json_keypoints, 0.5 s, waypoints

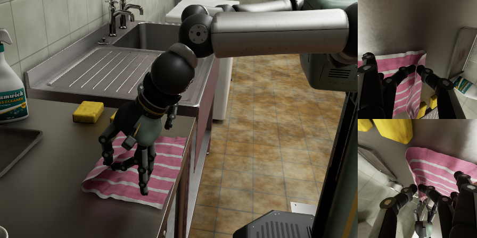R 580 347 100, 42 63 -65, -87 7 -50, 0, tips 0 -9 146, 23 78 145, 0 8 148, -23 77 145. L 588 619 103, 50 -2 -86, 86 -7 50, 0, tips 0 7 146, 23 -87 141, 0 -10 148, -23 -78 145. Camera 381 1247 529, 11 -89 -45, -99 -14 4
{"right": {"points": [529.4, 271.8, 178.2, 589.0, 346.2, 104.6, 571.7, 347.5, 94.6], "thumb": [0.0, -8.9, 146.2], "index": [23.0, 77.6, 145.4], "middle": [0.0, 8.3, 147.9], "ring": [-23.0, 77.3, 145.3]}, "left": {"points": [527.9, 621.9, 206.6, 597.0, 618.4, 108.1, 579.7, 619.7, 98.0], "thumb": [0.0, 7.1, 146.1], "index": [23.0, -86.9, 141.4], "middle": [0.0, -10.0, 148.2], "ring": [-23.0, -77.7, 145.2]}}

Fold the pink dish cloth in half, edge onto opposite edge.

{"right": {"points": [484.4, 276.3, 160.9, 548.9, 350.2, 91.1, 532.4, 351.4, 80.0], "thumb": [0.0, 5.5, 138.9], "index": [23.0, 77.5, 145.5], "middle": [0.0, -12.7, 137.5], "ring": [-23.0, 78.0, 145.6]}, "left": {"points": [481.0, 626.1, 190.3, 557.5, 623.5, 97.3, 541.0, 624.5, 85.9], "thumb": [0.0, -7.4, 138.9], "index": [23.0, -89.0, 139.9], "middle": [0.0, 12.1, 137.6], "ring": [-23.0, -77.1, 145.2]}}
